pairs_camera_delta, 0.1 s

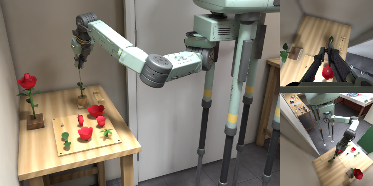R -284 -138 1283, -30 59 75, 81 -25 53, 9. Base. Camera 635, -1 -91 -41

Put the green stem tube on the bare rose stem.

position x=-3 y=-4 z=+12 grip=-2 | base forward=+0 left=+0 turn_left=+0.0
